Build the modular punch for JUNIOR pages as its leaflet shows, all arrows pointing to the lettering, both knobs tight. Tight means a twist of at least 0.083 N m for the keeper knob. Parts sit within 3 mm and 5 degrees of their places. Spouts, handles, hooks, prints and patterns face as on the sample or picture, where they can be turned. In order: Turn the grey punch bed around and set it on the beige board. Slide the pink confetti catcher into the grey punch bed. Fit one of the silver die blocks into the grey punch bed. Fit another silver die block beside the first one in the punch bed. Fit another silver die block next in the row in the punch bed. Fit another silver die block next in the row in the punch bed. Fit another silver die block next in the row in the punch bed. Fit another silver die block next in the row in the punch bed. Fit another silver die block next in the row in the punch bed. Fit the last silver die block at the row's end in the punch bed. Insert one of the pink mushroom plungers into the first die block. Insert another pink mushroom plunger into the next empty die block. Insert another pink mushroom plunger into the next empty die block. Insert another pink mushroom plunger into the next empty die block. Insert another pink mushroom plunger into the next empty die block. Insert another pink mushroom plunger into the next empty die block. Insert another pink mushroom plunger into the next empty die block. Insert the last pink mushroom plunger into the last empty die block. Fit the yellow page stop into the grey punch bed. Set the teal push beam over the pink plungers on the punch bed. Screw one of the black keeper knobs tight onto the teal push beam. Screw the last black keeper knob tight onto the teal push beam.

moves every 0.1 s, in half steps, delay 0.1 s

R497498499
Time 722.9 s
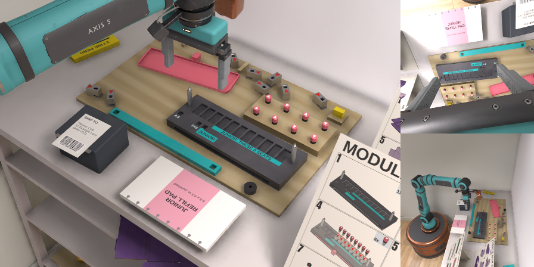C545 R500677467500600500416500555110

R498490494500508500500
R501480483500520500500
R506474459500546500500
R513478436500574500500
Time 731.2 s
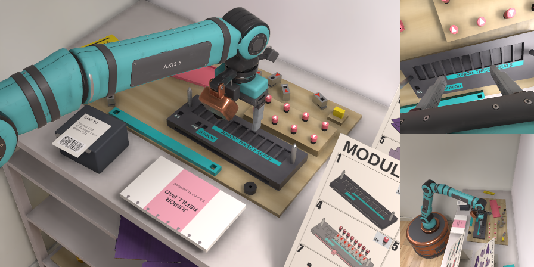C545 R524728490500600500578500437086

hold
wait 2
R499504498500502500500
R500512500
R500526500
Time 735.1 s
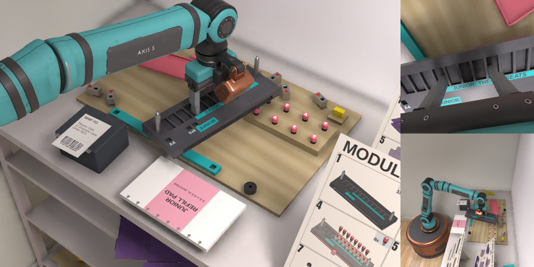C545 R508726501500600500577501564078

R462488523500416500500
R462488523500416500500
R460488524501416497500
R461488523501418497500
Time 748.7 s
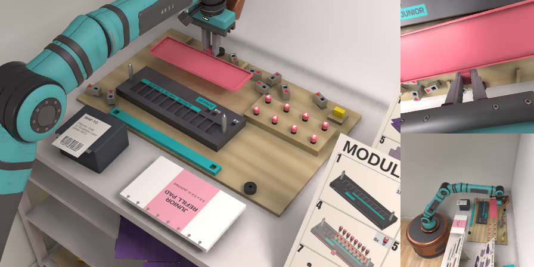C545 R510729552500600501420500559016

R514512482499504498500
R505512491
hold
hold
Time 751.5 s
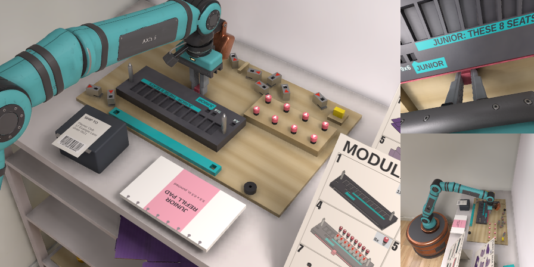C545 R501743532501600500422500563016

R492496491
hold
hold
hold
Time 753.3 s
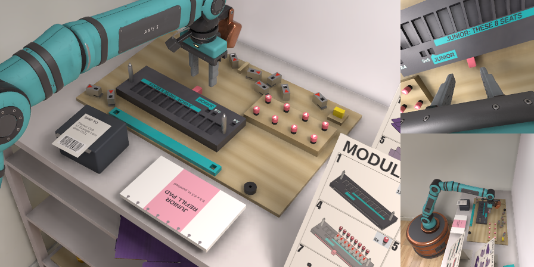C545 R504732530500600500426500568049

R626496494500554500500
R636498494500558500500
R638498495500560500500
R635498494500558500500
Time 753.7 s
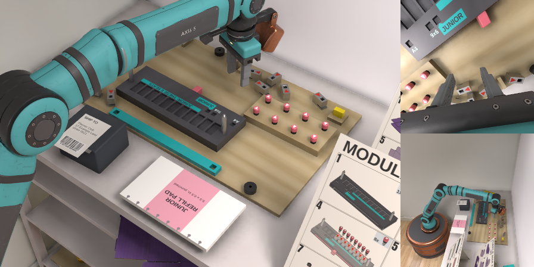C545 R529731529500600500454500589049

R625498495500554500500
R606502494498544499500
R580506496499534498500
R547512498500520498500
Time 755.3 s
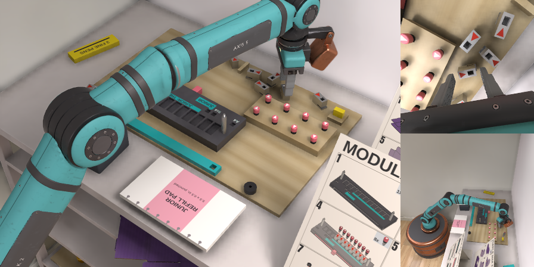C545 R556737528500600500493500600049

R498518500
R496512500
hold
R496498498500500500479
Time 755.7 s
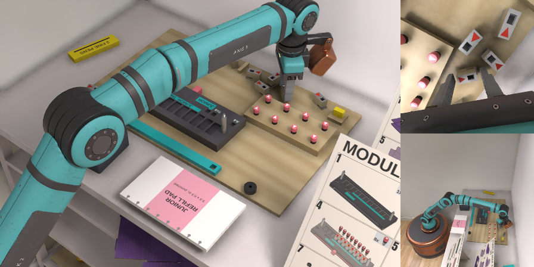C545 R555742529500600500493500600049

R498496498
hold
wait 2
R498494500500500500492
R498492500
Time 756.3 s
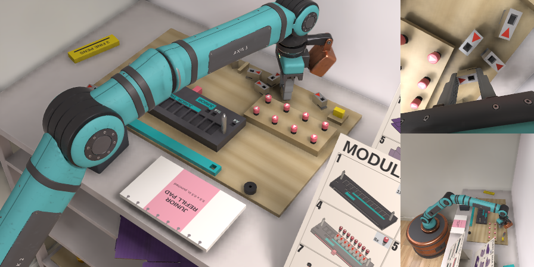C545 R555742528500600500493500600034

R498484500
R494472498
R484446495500504500500
R467424487500510500500
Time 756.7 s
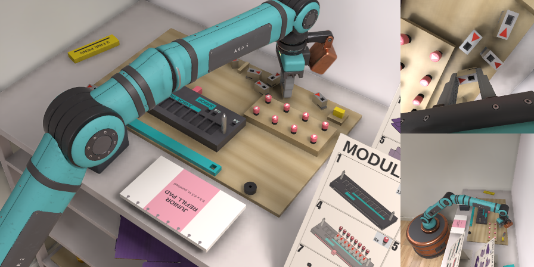C545 R555739528500600500493500600034

R438422476500522500500
R408436465500532500500
R381462454500542500500
R362482448500548500500
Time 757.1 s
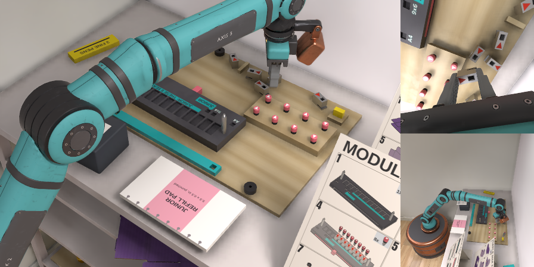C545 R544728524500600500507500600034

R353494444500552500500
R351496443500552500500
R353496443498552501500
R360496445498550501500
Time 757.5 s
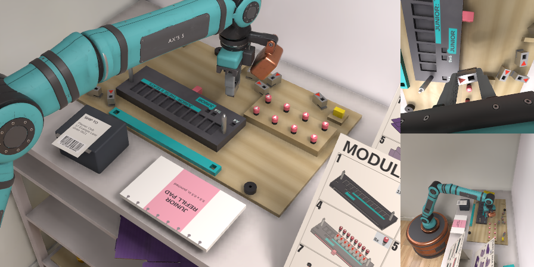C545 R518727514500600501538499592034

R381498452498542501500
R403502463500532500500
R439510476500520500500
R466516487500512500500
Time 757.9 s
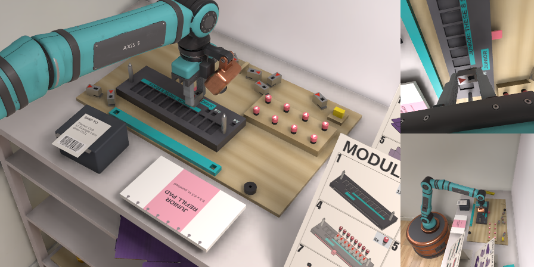C545 R498727506501600500560500580034

R486512495
hold
hold
R499496498
hold
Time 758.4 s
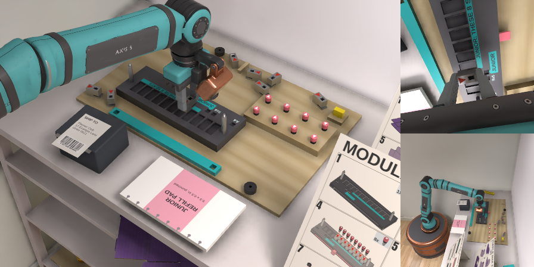C545 R495730505500600500563500578034

R499498498
R498502501
R498510501
R498518501
R497524500501500502500
R497524500
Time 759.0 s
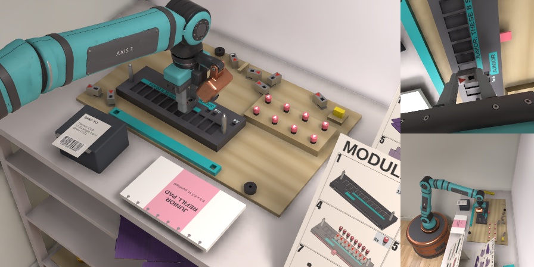C545 R495732505500600500563500578034

R497522500
R499518498
R499512498
R499508498
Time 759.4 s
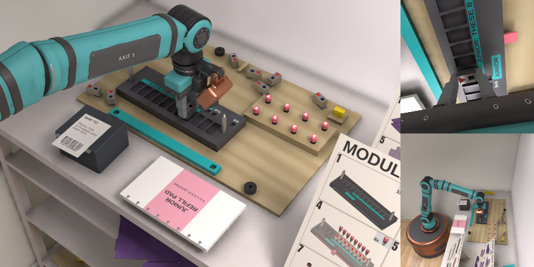C545 R495736505500600500563500578034

R497504500
R497502500
hold
hold
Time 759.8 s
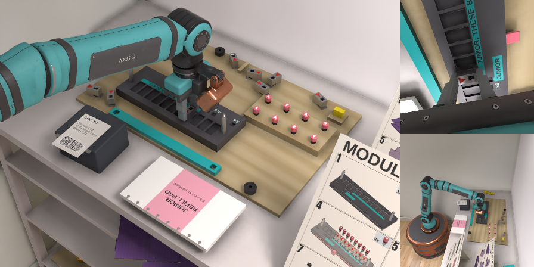C545 R495738505500600500563500578034

R497500500500500500512
hold
hold
hold
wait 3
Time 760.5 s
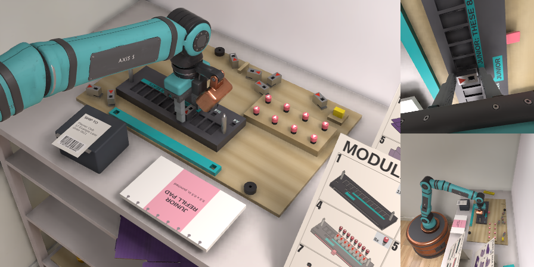C545 R495738505500600500563500578046

R499496498
R499492498
R499486498
R499476498
R499464498
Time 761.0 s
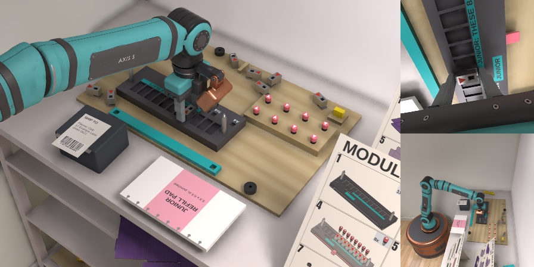C545 R495737505500600500563500578046

R491458502500494500500
R478462508500482500500
R454472519500462500497
R426484531500434500500
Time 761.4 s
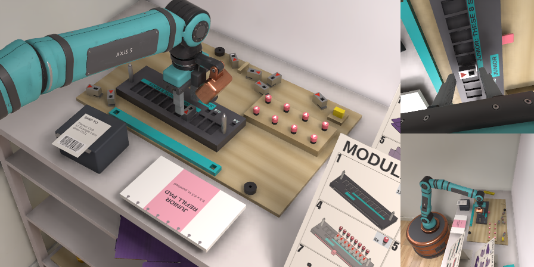C545 R495732506500600500561500579046

R394492543500408500500
R371496552500388500500
R359498557500376500500
R355496560500372500500
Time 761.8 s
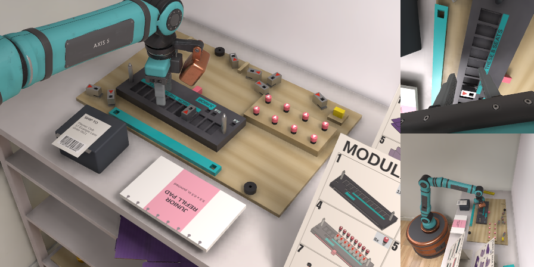C545 R478730513500600500513500599043

R354498561502372500500
R355498560502374501500
R368502553501384503500
R388510542500402503500
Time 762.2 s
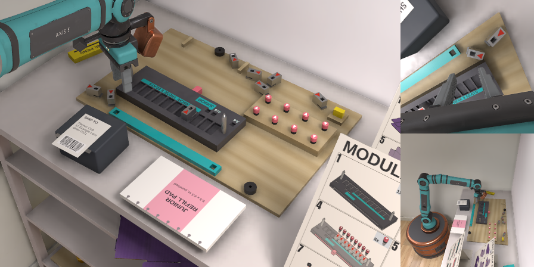C545 R452729524501600500439501579043

R422518529500430503500
R454524518501458502500
R479520508
R492512501501494502500
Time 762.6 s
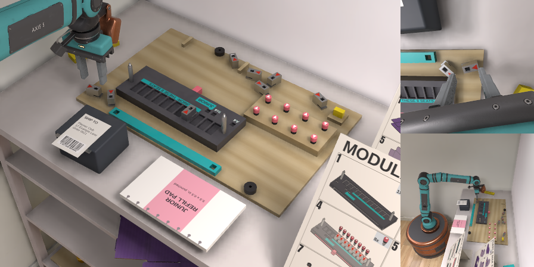C545 R436732530500600499408501540043

hold
hold
hold
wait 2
R502498499
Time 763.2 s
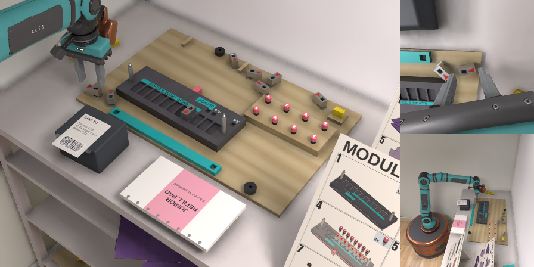C545 R435734531500600500407500538043

hold
R501498497
hold
hold
R499504498
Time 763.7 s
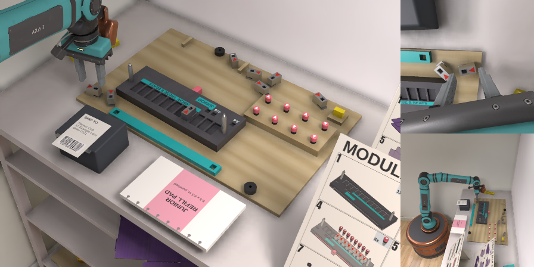C545 R435734531500600500407500538043

R500512500502500499500
R500520500
R499524498
R499526498
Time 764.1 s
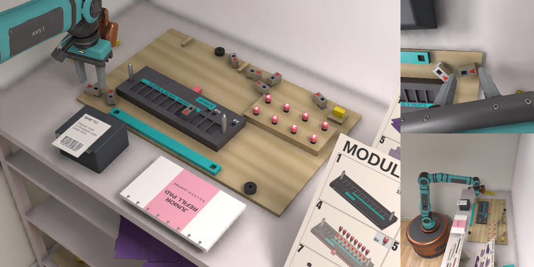C545 R435736531500600500407500538043

R499526498
R499520498
R499512498
hold
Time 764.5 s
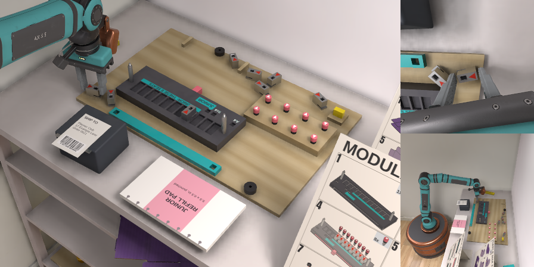C545 R435741531500600500407500538043

R499500498500500500485
hold
hold
hold
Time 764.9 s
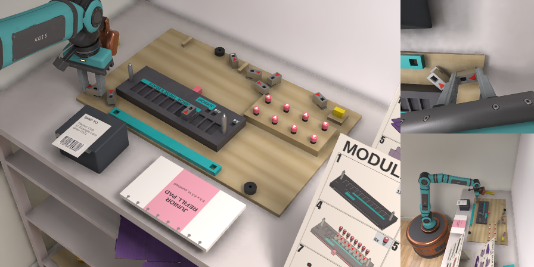C545 R435742531500600500407500538034

R501498497500500500492
R501496497
R501492497
R499484498
R501474497
R510450494500492500500
R525428488500482500500
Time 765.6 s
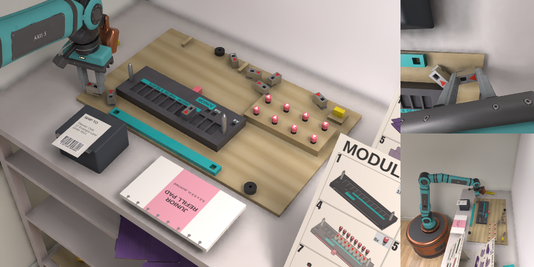C545 R435740531500600500407500538034

R553424477500464500500
R582438467500448500500
R610464455500430500500
R628484448500418500500
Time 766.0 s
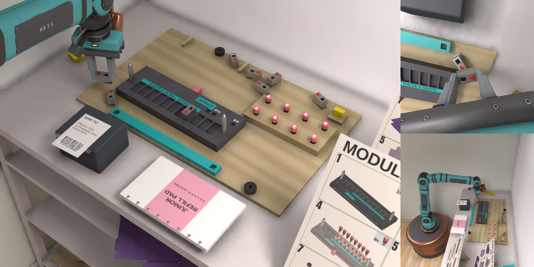C545 R443729528500600500402500519034

R636494445500410498500
R639496443500408498500
R635496445500410498500
R629498448500414500500
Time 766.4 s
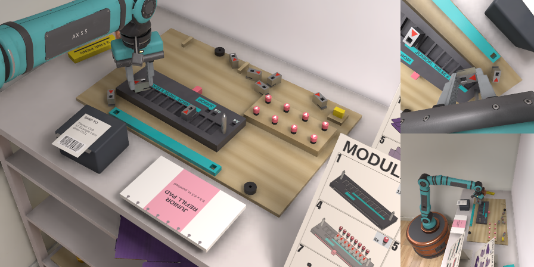C545 R470727517500600500408500460034

R608502457498428499500
R583506465498444499500
R551510478500464497500
R527514488501480499500
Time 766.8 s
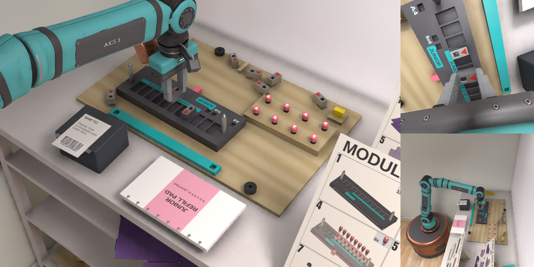C545 R488728510499600500433500426034

R509512495
R500504497500498500500
hold
hold
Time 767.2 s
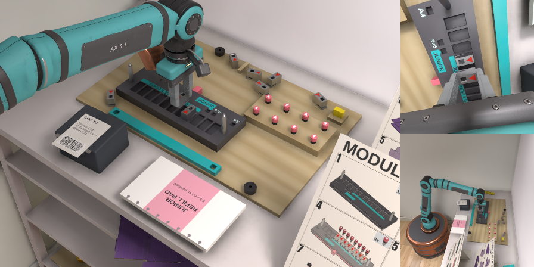C545 R491730509500600500437500422034

hold
hold
R497496500
R496496501
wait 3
R499502498
R499510498
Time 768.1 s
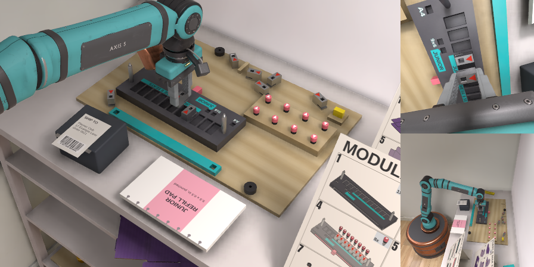C545 R491730509500600500437500422034

R499520498
R499524498
R499524498
R499522498
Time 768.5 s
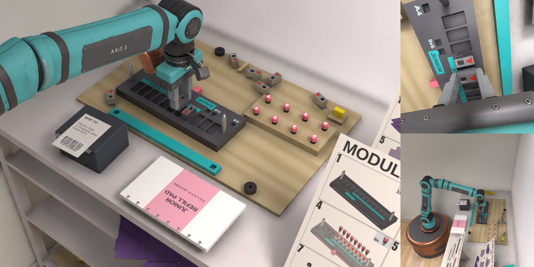C545 R491733509500600500437500422034

R499516498
R499512498
R499508498
R497506500
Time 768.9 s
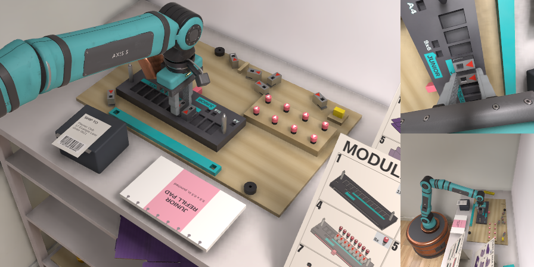C545 R491737509500600500437500422034

hold
hold
hold
R499500498500500500512
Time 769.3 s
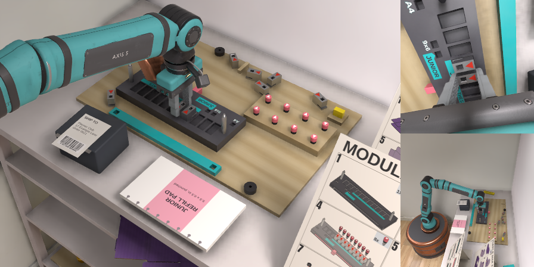C545 R491738509500600500437500422034

hold
hold
hold
R497492500
R497486500
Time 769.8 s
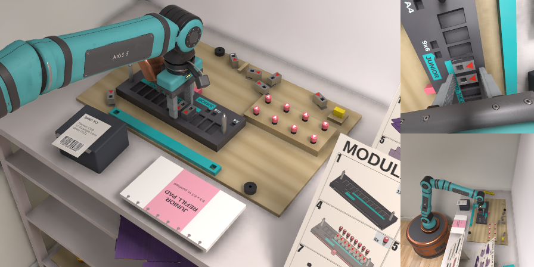C545 R491738509500600500437500422046

R497476500
R499464498
R506458501500506500500
R516460507500518500500
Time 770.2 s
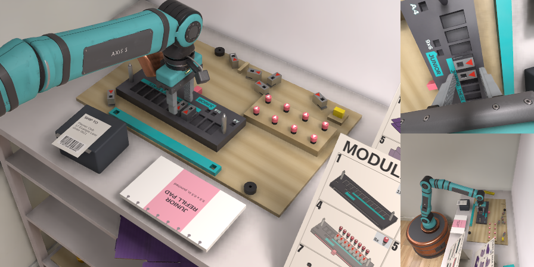C545 R491734509500600500437500422046

R538472518500540500497
R565486531500566500500
R588496540500588500500
R605498545498604499500
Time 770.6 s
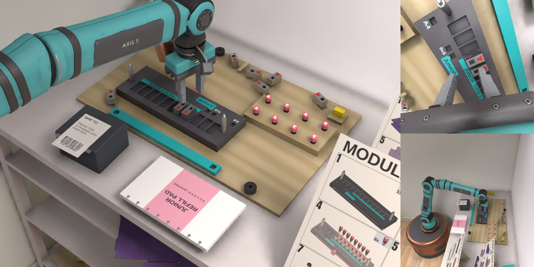C545 R499730513499600500418500443043

R612498550498612499500
R615498552501616498500
R614498552500616498500
R614496550500616498500
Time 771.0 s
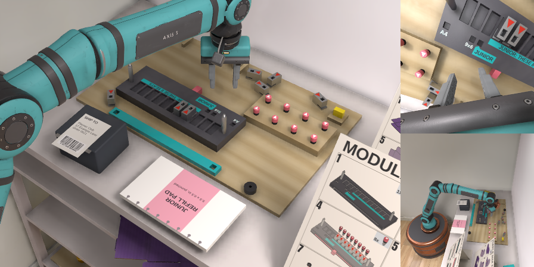C545 R516730521499600499400499500043

R604502546500608498500
R588512542499592498500
R564518530501568497500
R538522519502540499500
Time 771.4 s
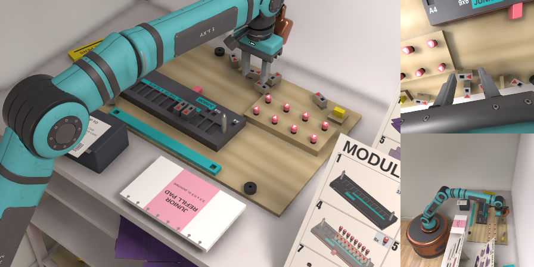C545 R536731529499600499422500562043

R515516507501518499500
R503508503
hold
hold
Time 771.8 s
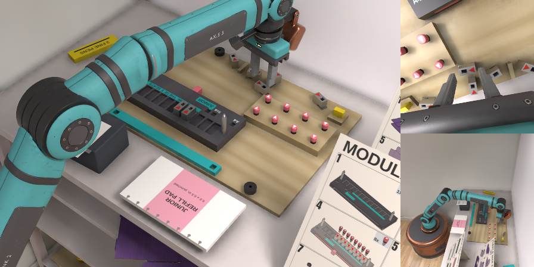C545 R541734532500600500434500575043

R497504500500502500500
R497510500
R497520500
R497524500
R498526499
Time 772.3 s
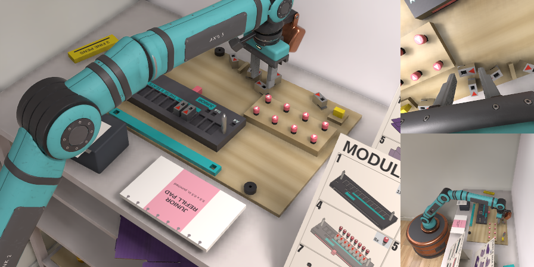C545 R541736532500600500435500576043

R498524499
R498518499
R496512499
R497504500
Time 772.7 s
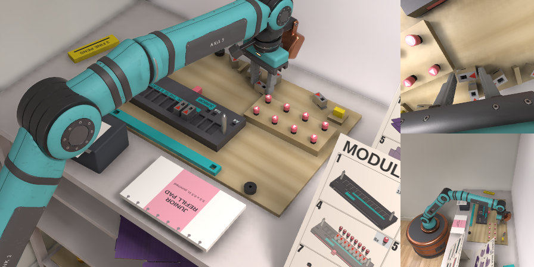C545 R541741532500600500435500576043

R497500500500500500485
hold
hold
hold
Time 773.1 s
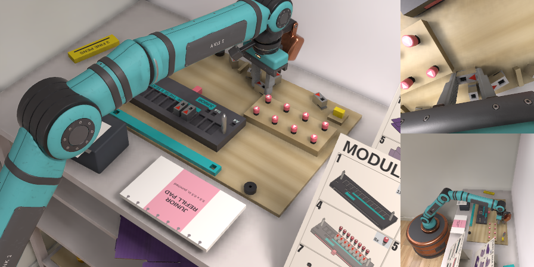C545 R541742532499600500435500576034

R498496499501500498492
hold
R498492499
R497484500
R494472498498498499500
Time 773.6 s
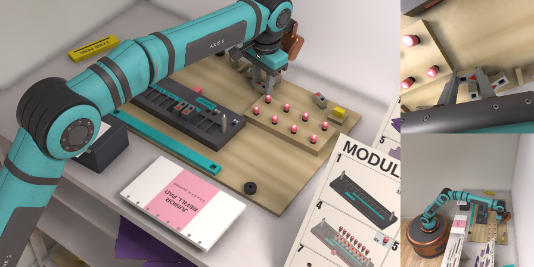C545 R541742532500600500435500576034

R484448494498488499500
R468426488500474500500
R438422479500446500500
R412436470500422500500
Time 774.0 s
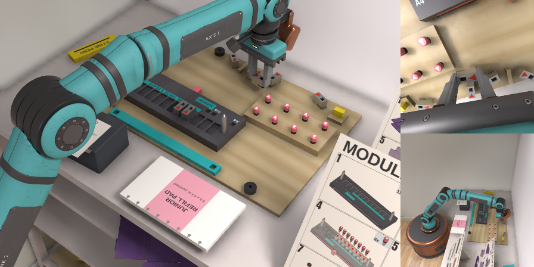C545 R538733531500600500428500569034

R388462462500402500500
R378480458500390500500
R371492456500384500500
R370496456500384502500
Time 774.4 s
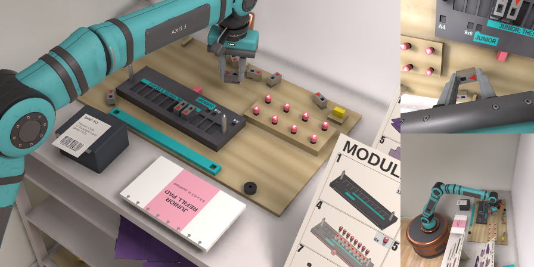C545 R518727524501600500401501515034

R369496455500384502500
R375496456500388502500
R389500461500400500500
R410504469499420502500
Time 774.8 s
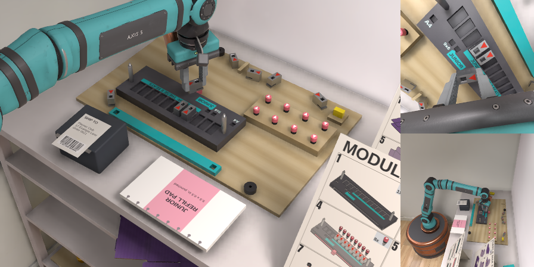C545 R496727516500600500416501447034

R443512480499448502500
R469514490499472501500
R487512495500488500500
hold
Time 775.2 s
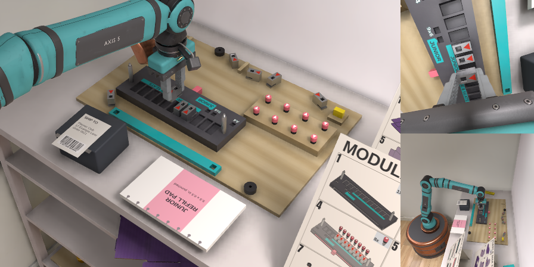C545 R486729513500600500435500424034

hold
hold
R500502500
R499510498
R499518498
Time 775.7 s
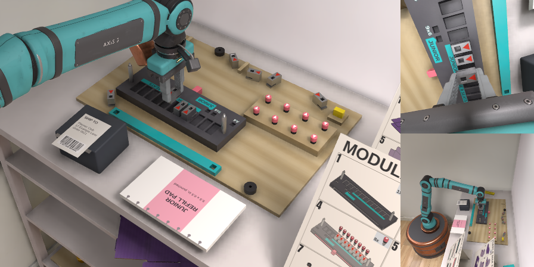C545 R486730513500600500437500422034

R497524500
R497524500
R497522500
R499516498
